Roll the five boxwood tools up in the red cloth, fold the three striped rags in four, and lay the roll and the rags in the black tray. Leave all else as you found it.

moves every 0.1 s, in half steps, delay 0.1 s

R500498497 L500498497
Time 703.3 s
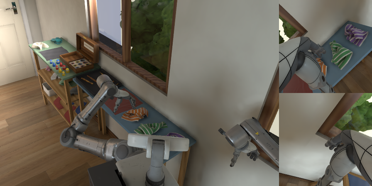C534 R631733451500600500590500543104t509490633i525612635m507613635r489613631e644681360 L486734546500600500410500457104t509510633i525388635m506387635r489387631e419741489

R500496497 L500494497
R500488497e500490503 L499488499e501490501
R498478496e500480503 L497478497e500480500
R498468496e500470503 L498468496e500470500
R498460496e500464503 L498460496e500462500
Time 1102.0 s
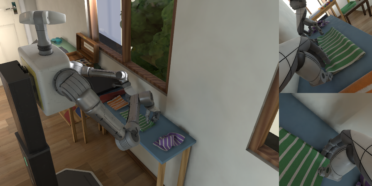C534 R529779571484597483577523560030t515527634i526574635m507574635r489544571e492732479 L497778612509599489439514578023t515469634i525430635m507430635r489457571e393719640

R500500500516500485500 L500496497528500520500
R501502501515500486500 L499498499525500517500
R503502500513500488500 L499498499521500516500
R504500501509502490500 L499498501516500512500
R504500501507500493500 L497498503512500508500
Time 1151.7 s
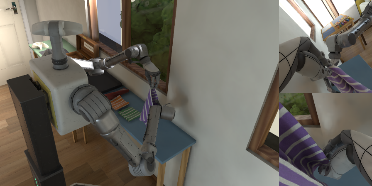C534 R542752566453571552574500567022t515532634i526570635m507569636r489543571e511737443 L528703561514598484437521575000t517459635i526447636m506449635r489454560e434700613

Rt501504500i500495500m500494500 Lt501486495
Rt501504500i500495500m500494500 Lt501486495
Rt501504500i500495500m500494500 Lt501486495
Rt501504500i500495500m500494500 Lt501486496
Rt501504501i500494500m500495500 Lt501486496
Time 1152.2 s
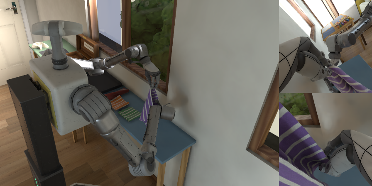C534 R542752566453571552574500567007t516538634i526562636m507560636r489543571e511737443 L528703561514598484437521575000t517459635i526447635m506449635r489454560e434700613

Rt501504501i500494500m500496500 Lt501486495
Rt501505500i500494500m500494500 Lt501486495
Rt501507500i500494499 Lt501486495
Rt501508499 Lt501486495
Rt501507498i499497499m499496498 Lt501486495
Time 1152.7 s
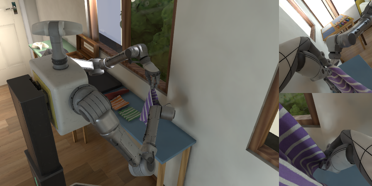C534 R542752566453571552574500567000t517541636i526555636m507554637r489543571e511737443 L528703561514598484437521575000t517459635i526447636m506449635r489454560e434700613

Rt502512496i498494498m499493496r500500498 Lt501486495
Rt502517494i497493497m499491495r500500497 Lt501486495
Rt502518494i498493497r500500497 Lt501486496
Rt502518494r500500497 Lt501486496
Rt502517494r500500497 Lt501486495
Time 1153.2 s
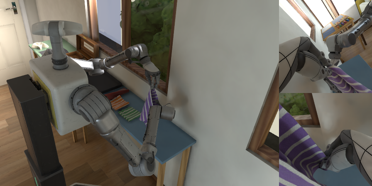C534 R542752566453571552574500567000t517542636i526554636m508553637r489543569e511737443 L528703561514598484437521575000t517459635i526447635m506449635r489454560e434700613

Rt502517494r500500497 Lt501486495
Rt502517494r500500497 Lt501486495
Rt502517494r500501497 Lt501486495
Rt502517495r500501497 Lt501486495
Rt502517495r500501497 Lt501486495
Rt502517495r500501498 Lt501486496
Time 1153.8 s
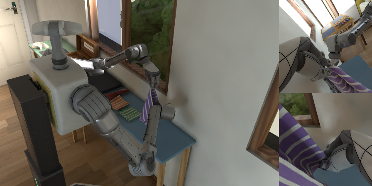C534 R542752566453571552574500567000t517542636i527553635m508553637r489544563e511737443 L528703561514598484437521575000t517459635i526447635m506449635r489454560e434700613

Rt502517494 Lt501486496
Rt502517494r500502499 Lt501486495
Rt502517494 Lt501486495
Rt502517494 Lt501486495
Rt502517494 Lt501486495
Rt502517494 Lt501486495
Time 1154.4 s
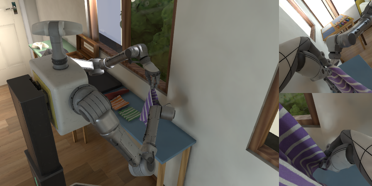C534 R542752566453571552574500567000t517542636i527553635m508554637r489547560e511737443 L528703561514598484437521575000t517459635i526447636m506449635r489454560e434700613

Rt502517494 Lt501486495
Rt502517494 Lt501486495
Rt502517495 Lt501486496
Rt502517495 Lt501486496
Rt502517495 Lt501486495
R501498496499500499500t502517494 L497500500t501486495
R508498491497500495500t502517494 L498502506501500499500t501486495
R512498489495500493500t502517494 L498504509500498497500t501486495
R513496488494500492500t502517494 L498504511500498494500t501486495
R515496486495500490500t502517494 L498506511500498494500t501486495
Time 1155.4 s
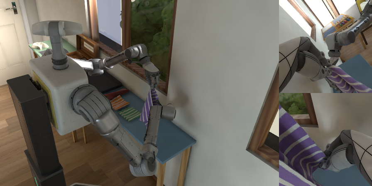C534 R544752564455574550574499567000t517542636i527553635m508554637r489547560e512736442 L528704563515598484437522574000t517459635i526447635m506449635r489454560e433700614

R516494485494500489500t502517494 L498506514500498494500t501486496
R519494482491500489500t502517494 L498508514500498494500t501486496
R520490483491500486500t502517494 L497510516502498494500t501486496
R519488485491500486500t502517495 L498510517502498494500t501486495
R517486483491500486500t502517495 L498510517501496493500t501486495
